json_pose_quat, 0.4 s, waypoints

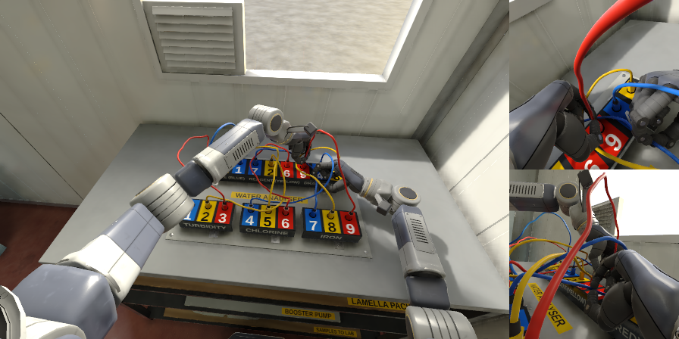R 569 -126 865, 9 84 -53, 60 38 71, 0, tips 18 36 106, 21 53 108, 7 44 64, -10 43 57, -22 42 52. L 640 -105 871, -17 -30 -94, -88 47 0, 0, tips 18 -37 106, 19 -53 108, 7 -44 64, -10 -42 57, -22 -42 52. Base. Camera 112 6 1387, 68 6 -73, 9 -100 0
{"right": {"position": [0.569, -0.126, 0.865], "rotation": [0.117, -0.298, -0.822, -0.472], "gripper": 0.000, "thumb": [0.018, 0.036, 0.106], "index": [0.021, 0.053, 0.108], "middle": [0.007, 0.044, 0.064], "ring": [-0.010, 0.043, 0.057], "little": [-0.022, 0.042, 0.052]}, "left": {"position": [0.640, -0.105, 0.871], "rotation": [0.151, 0.506, -0.845, 0.089], "gripper": 0.000, "thumb": [0.018, -0.037, 0.106], "index": [0.019, -0.053, 0.108], "middle": [0.007, -0.044, 0.064], "ring": [-0.010, -0.042, 0.057], "little": [-0.022, -0.042, 0.052]}, "base": [0.000, 0.000, 0.000]}

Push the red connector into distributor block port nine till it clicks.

{"right": {"position": [0.568, -0.138, 0.868], "gripper": 0.029, "thumb": [0.016, 0.017, 0.108], "index": [0.016, 0.077, 0.108], "middle": [0.007, 0.043, 0.074], "ring": [-0.010, 0.042, 0.063], "little": [-0.022, 0.039, 0.057]}, "left": {"position": [0.646, -0.097, 0.882], "rotation": [0.151, 0.506, -0.844, 0.088], "gripper": 0.038, "thumb": [0.015, -0.010, 0.109], "index": [0.014, -0.087, 0.110], "middle": [0.007, -0.044, 0.073], "ring": [-0.010, -0.041, 0.062], "little": [-0.021, -0.040, 0.056]}}
